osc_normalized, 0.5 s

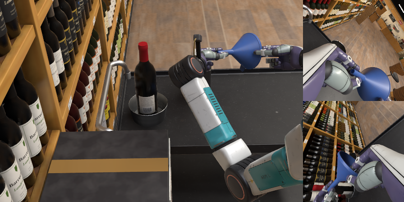R 605 206 202, 8 100 -3, 89 -9 -44, 0, tips 15 41 122, 23 55 121, 5 55 123, -8 28 65, -17 31 57. L 602 319 204, 46 -87 -18, -80 -50 33, 10, tips 14 -33 122, 24 -60 122, 6 -56 123, -8 -28 64, -17 -31 56. Camera -493 470 876, 79 5 -61, 3 -100 -5

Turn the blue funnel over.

[0.000, 0.000, 0.000, 0.000, 0.000, 0.000, 1.00, 0.000, 0.000, 0.000, 0.000, 0.000, 0.000, 0.000, 0.000, 0.000, 0.000, 0.000, 0.000, 0.000, 0.000, 0.000, 0.000, 0.000, 0.000, 0.000, 0.000, 0.000, 0.26, 0.005, 0.075, 0.002, -0.001, -0.090, 0.005, 0.000, -0.121, -0.007, 0.006, -0.002, 0.048, -0.004, 0.000, 0.050]
